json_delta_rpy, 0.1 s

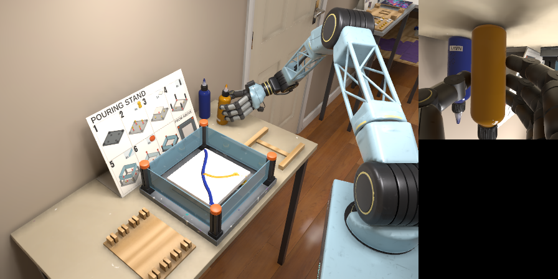R 626 -574 79, 80 48 -37, -51 86 0, 45, tips 0 -35 176, 30 33 178, 0 34 178, -30 31 178. Base. Camera 251 622 897, 27 -73 -62, -94 -35 0

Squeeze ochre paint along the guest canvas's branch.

{"arm": {"grip": 0.20}}
